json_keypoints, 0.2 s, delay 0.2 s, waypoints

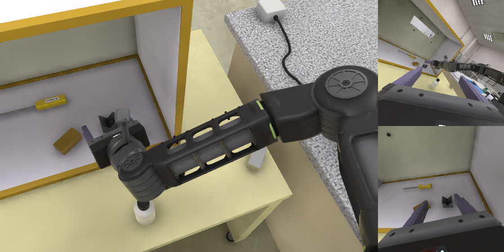R 636 -319 110, 76 -34 -55, -40 -91 0, 77. L 417 87 265, 36 -93 -7, -83 -36 42, 110. Camera 284 -86 771, 25 -45 -86, -82 -57 7
{"right": {"points": [545.1, -279.0, 176.5, 656.0, -275.0, 109.9, 616.9, -363.6, 109.9]}, "left": {"points": [373.8, 198.3, 273.2, 363.3, 63.6, 292.3, 471.4, 110.1, 237.1]}}

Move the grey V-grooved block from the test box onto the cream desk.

{"right": {"points": [545.4, -288.8, 162.9, 656.6, -291.7, 96.7, 612.2, -377.8, 96.7]}, "left": {"points": [373.9, 197.8, 273.3, 363.3, 63.0, 292.4, 471.5, 109.5, 237.3]}}
